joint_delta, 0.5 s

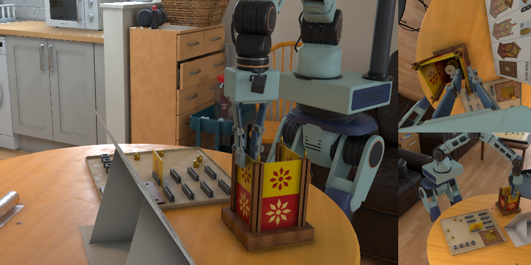R joints -26 48 -3 74 2 58 -45, 583 248 179, 0 0 -100, 93 -38 0, 18. Torso joints 382. Base. Camera 1332 952 535, -63 -72 -29, -76 65 2

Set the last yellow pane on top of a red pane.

R496479493487504534498500 B500500500
